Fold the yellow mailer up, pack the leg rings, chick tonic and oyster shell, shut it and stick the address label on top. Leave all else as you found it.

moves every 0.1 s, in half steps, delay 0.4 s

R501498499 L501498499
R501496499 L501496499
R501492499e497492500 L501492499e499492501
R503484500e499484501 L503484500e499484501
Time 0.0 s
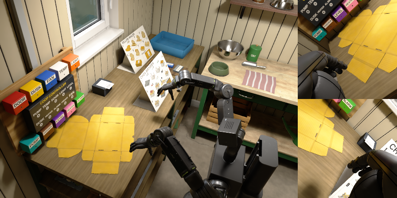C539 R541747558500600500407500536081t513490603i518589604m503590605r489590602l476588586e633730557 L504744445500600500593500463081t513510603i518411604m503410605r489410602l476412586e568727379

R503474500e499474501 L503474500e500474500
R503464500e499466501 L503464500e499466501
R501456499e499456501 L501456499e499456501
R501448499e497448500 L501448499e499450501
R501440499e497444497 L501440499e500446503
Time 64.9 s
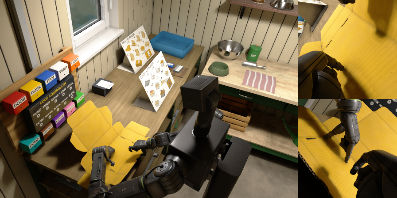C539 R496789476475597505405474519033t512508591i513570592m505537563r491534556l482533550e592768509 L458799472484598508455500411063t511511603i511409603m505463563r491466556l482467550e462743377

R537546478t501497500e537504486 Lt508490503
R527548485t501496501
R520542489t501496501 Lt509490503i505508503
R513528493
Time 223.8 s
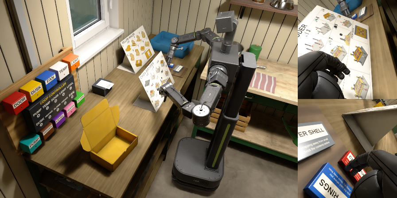C539 R566791737483598505471500404070t513498605i520581605m505581605r492534556l482533550e636713728 L541761573499599510508510401055t513491605i517424606m503424606r490423602l474406582e581716483

R501500499
hold
hold
Rt500503500i500495500m500495500
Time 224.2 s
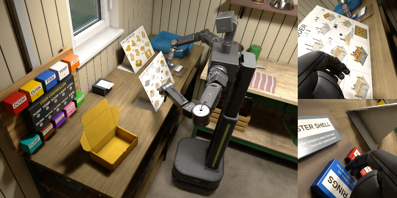C539 R567796737483598505471500404070t513498605i520581605m505581605r492534556l482533550e634716727 L541761573499599510508510401055t513491605i517424606m503424606r490423602l474406582e581716483

hold
Rm500495500
Rt500503499i500495500m500495500
Ri500495500m500495500
Rt500503500i500495500m500495500
Rt500505500i500495500m500495500
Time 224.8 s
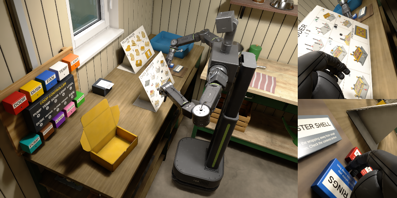C539 R567796737483598505471500404063t513501605i520576605m505576605r492534556l482533550e634716727 L541761573499599510508510401055t513491605i517424606m503424606r490423602l474406582e581716483

Rt500506500i500495500m500495500
Rt499500500i500495500m500498500
Rt500503500i500499500
Rt500509500i500497500m500497499r500500498l500500498
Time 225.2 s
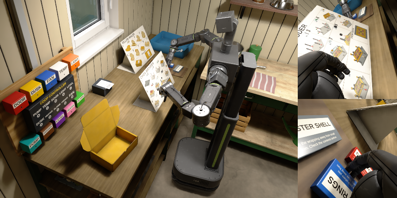C539 R567796737483598505471500404055t513504604i520571605m505571605r492534556l482533550e634716727 L541761573499599510508510401055t513491605i517424606m503424606r490423602l474406582e581716483

Rt501516500i499495500m500494499
R501492499r500500497l501500498
R501482499t501515499i499493499m500492499l501501498
R501460496i500492499r500500498
R502436487r500500498l500500498
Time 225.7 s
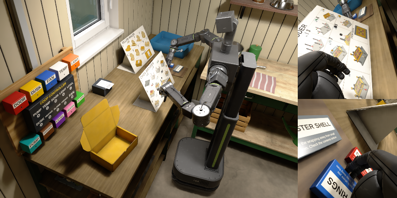C539 R567796737483598505471500404052t513505604i520569605m505569605r492534555l482533550e634716727 L541761573499599510508510401055t513491605i517424606m503424606r490423602l474406582e581716483

R506414472499500499500r500500498l500500498
R513402456499500496500
R526402438497500494500r500500498l500500498
R540414421497500494500
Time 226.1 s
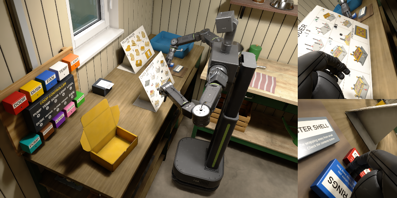C539 R566793737483598505471500404050t513506605i520569605m505569605r492534552l483534547e635715727 L541761574499599510508510401055t513491605i517424606m503424606r490423602l474406582e581716483

R552426410496498493500
R556432403497498491500r500501498l500501499
R550438397497498491500
R540444393497500491500
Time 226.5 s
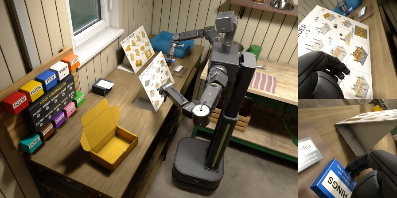C539 R568778731485599505471500404050t513506605i520569605m505569605r492534550l482534545e644709729 L541761573499599510508510401055t513491605i517424606m503424606r490423602l474406582e581716483

R525452388496500493500
R508458386496500493500
R492464381496498493500
R478470378496498493500
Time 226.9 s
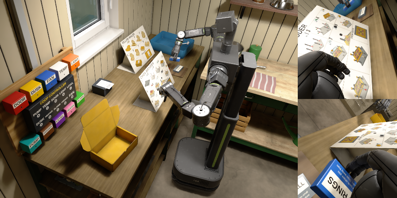C539 R577766715489599504472501404050t513506605i520569605m505569605r492535548l482534544e656704728 L541761573499599510508510401055t513491605i517424606m503424606r490423602l474406582e581716483

R470476375496498493500
R466478374496500493500e415504508 Le500502500
R464478372494500494500e404500505
R464476372497500494500
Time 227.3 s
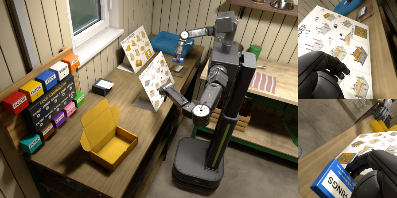C539 R579759697493600503472501404050t513506605i520569605m505569605r492535548l482534544e658703727 L541761573499599510508510401055t513491605i517424606m503424606r490423602l474406582e580716483

R468478385497498494500
R474482405
R482488436
R492494466497500500500r500501499l500501499
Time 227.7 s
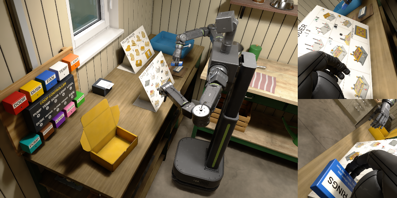C539 R573755676497600501472501404050t513506605i520569605m505569605r492535548l482534544e645704729 L541761573499599510508510401055t513491605i517424606m503424606r490423602l474406582e580716483

hold
hold
hold
hold
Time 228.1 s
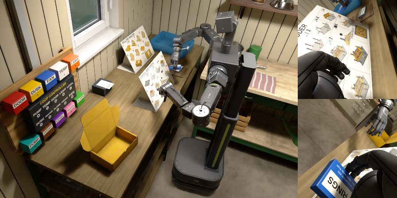C539 R568752659500600501473501404050t513506605i520569605m505569605r492535548l482534544e630704728 L541761573499599510508510401055t513491605i517424606m503424606r490423602l474406582e581716483

hold
hold
hold
R504500501
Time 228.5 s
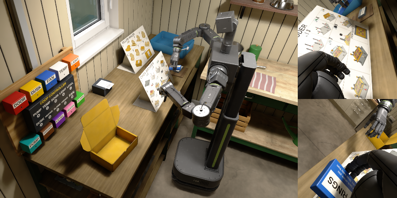C539 R568752657500600500473500404050t513506605i520569605m505569605r492536547l482535543e628704728 L541761573499599510508510401055t513491605i517424606m503424606r490423602l474406582e581716483

hold
hold
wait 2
B501504500
B501510501
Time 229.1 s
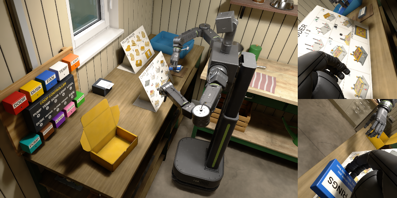C539 R568752657500600500473500404050t513506605i520569605m505569605r492536547l482535543e629704728 L541761573499599510508510401055t513491605i517424606m503424606r490423602l474406582e581716483

B502519501
B503526502
B505534502
B506540503
B506547503
B507552504
